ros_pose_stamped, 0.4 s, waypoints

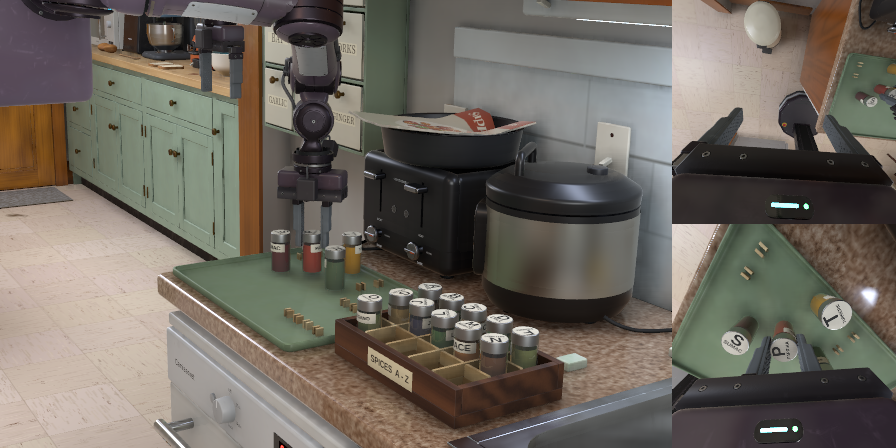R 511 -87 70, 0 0 -100, 67 -74 0, 33. L 510 243 291, 0 0 -100, 0 -100 0, 110. Base. Camera -370 -1468 527, 54 80 -25, 83 -55 1
right_pose: {position: {x: 0.5107, y: -0.0872, z: 0.0699}, orientation: {x: 0.932, y: 0.362, z: -0.001, w: 0.002}}
right_gripper: {position: 0.0328}
left_pose: {position: {x: 0.5103, y: 0.2428, z: 0.2908}, orientation: {x: -1.000, y: 0.000, z: 0.001, w: 0.000}}
left_gripper: {position: 0.1100}
base: {forward: 0.0000, left: 0.0000, turn_left: 0.000}

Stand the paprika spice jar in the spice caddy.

right_pose: {position: {x: 0.5024, y: -0.1132, z: 0.1356}, orientation: {x: 0.932, y: 0.361, z: -0.001, w: -0.001}}
right_gripper: {position: 0.0218}
left_pose: {position: {x: 0.5102, y: 0.2426, z: 0.2910}, orientation: {x: -1.000, y: 0.000, z: 0.000, w: 0.000}}
base: {forward: -0.0004, left: -0.0001, turn_left: 0.000}
